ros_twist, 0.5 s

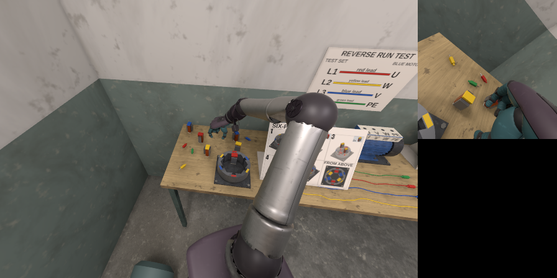R 593 -70 133, 7 -4 -100, 44 90 0, 30, tips 15 16 124, 15 78 126, 6 43 74, -10 40 66, -21 39 59. Camera 20 132 734, 67 -18 -72, -26 -97 0

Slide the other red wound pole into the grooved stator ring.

twist: {linear: {x: 0.157, y: 0.102, z: -0.046}, angular: {x: 0.05, y: 0.11, z: -0.09}}
gripper: {position: 0.030}
thumb: {thumb_x: 0.000, thumb_y: 0.000, thumb_z: 0.000}
index: {index_x: 0.000, index_y: 0.000, index_z: 0.000}
middle: {middle_x: 0.000, middle_y: 0.000, middle_z: 0.000}
ring: {ring_x: 0.000, ring_y: 0.000, ring_z: 0.000}
little: {little_x: 0.000, little_y: 0.000, little_z: 0.000}
